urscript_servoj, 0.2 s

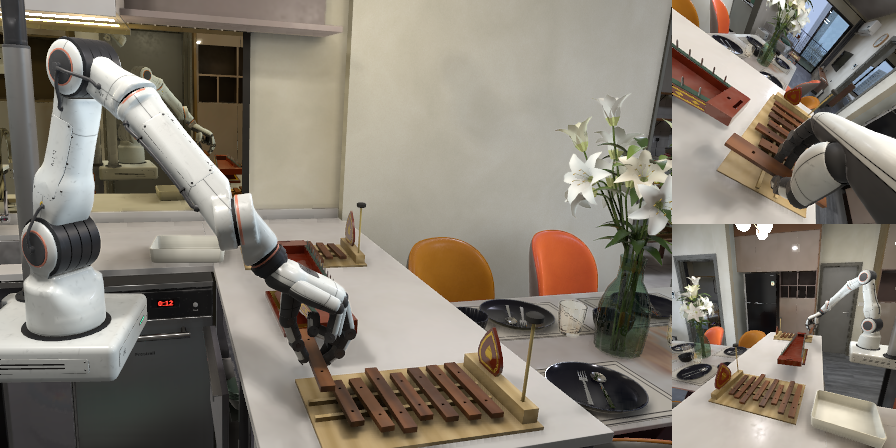R joints 34 9 120 46 34 -93, 564 -212 116, 4 0 -100, 99 11 4, 19, tips 21 47 176, 33 87 178, 8 87 178, -14 58 83, -30 58 75. Torso joints 585. Base. Camera 476 -1143 589, 12 96 -24, 99 -11 5
servoj([0.5965, 0.1651, 2.0977, 0.8080, 0.6010, -1.6311])
rq_move(219)
set_thumb([0.021, 0.047, 0.176])
set_index([0.033, 0.087, 0.178])
set_middle([0.008, 0.087, 0.178])
set_ring([-0.014, 0.058, 0.083])
set_little([-0.030, 0.058, 0.075])
set_torso([0.585])
set_base([0.000, 0.000, 0.0000])

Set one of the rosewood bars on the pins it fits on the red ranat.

servoj([0.5031, 0.0407, 2.1451, 0.6370, 0.5418, -1.2765])
rq_move(247)
set_thumb([0.024, 0.072, 0.168])
set_index([0.032, 0.073, 0.174])
set_middle([0.008, 0.075, 0.173])
set_ring([-0.015, 0.059, 0.080])
set_little([-0.030, 0.059, 0.073])
set_base([0.000, 0.000, -0.0001])
